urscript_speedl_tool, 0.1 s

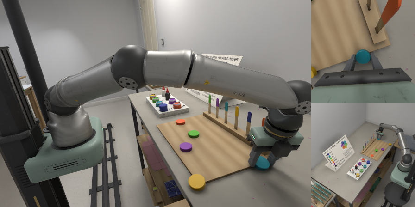R 271 362 423, -8 96 28, 100 8 2, 44. Base. Camera 383, -4 33 94, 99 11 0

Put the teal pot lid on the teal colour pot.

speedl(in_tool([0.083, -0.035, -0.106, -0.02, 0.01, 0.08]), a=5)
rq_move(185)
set_base([0.000, 0.000, 0.00])
